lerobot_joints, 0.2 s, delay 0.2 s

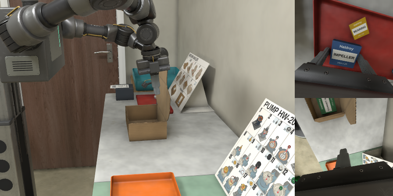R joints 116 34 -117 111 -69 8 -106, 527 -251 252, 14 0 -99, 99 3 14, 0. L joints 82 23 -112 65 -64 3 134, 603 271 17, 0 0 -100, 0 100 0, 87. Torso joints 780. Base. Camera 402 -1291 536, 8 96 -28, 100 -9 -2
{"right_j1.pos": 115.8, "right_j2.pos": 34.0, "right_j3.pos": -116.8, "right_j4.pos": 111.5, "right_j5.pos": -69.1, "right_j6.pos": 7.8, "right_j7.pos": -106.5, "right_grip.pos": 0, "left_j1.pos": 81.7, "left_j2.pos": 23.5, "left_j3.pos": -111.7, "left_j4.pos": 64.9, "left_j5.pos": -64.2, "left_j6.pos": 3.1, "left_j7.pos": 133.7, "left_grip.pos": 79, "t1.pos": 779.9, "forward.pos": 0.0, "left.pos": 0.0, "turn_left.pos": 0.0}

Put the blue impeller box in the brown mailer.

{"right_j1.pos": 115.8, "right_j2.pos": 34.0, "right_j3.pos": -116.8, "right_j4.pos": 111.5, "right_j5.pos": -69.1, "right_j6.pos": 7.8, "right_j7.pos": -106.4, "right_grip.pos": 0, "left_j1.pos": 81.8, "left_j2.pos": 23.5, "left_j3.pos": -111.6, "left_j4.pos": 65.1, "left_j5.pos": -64.2, "left_j6.pos": 3.0, "left_j7.pos": 133.8, "left_grip.pos": 43, "t1.pos": 779.9, "forward.pos": 0.0, "left.pos": 0.0, "turn_left.pos": 0.0}
